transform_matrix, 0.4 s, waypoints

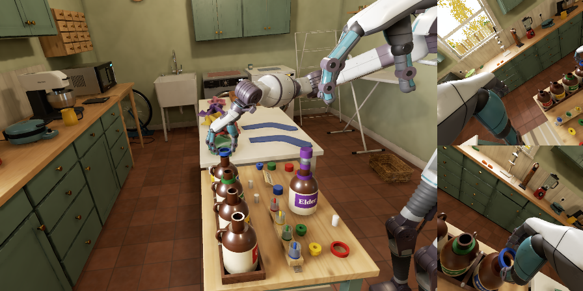R 886 -152 201, -1 -1 -100, 100 0 -1, 47, tips 22 21 153, 34 87 154, 9 89 154. L 650 377 550, 0 -1 -100, -100 0 0, 119, tips 22 14 152, 30 -130 154, 6 -130 154. Camera 925 804 664, -2 -91 -42, -100 6 -8
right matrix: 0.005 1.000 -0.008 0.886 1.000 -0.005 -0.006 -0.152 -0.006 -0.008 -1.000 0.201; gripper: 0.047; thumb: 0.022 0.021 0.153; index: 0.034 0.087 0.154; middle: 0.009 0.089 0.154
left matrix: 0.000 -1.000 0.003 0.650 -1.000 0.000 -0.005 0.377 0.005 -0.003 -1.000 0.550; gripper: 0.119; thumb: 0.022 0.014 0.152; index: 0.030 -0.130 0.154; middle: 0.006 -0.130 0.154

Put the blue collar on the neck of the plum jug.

right matrix: -0.004 1.000 -0.007 0.887 1.000 0.004 -0.006 -0.153 -0.006 -0.007 -1.000 0.196; gripper: 0.032; thumb: 0.023 0.040 0.150; index: 0.033 0.079 0.153; middle: 0.009 0.080 0.152
left matrix: 0.000 -1.000 0.003 0.651 -1.000 0.000 -0.006 0.378 0.006 -0.003 -1.000 0.550
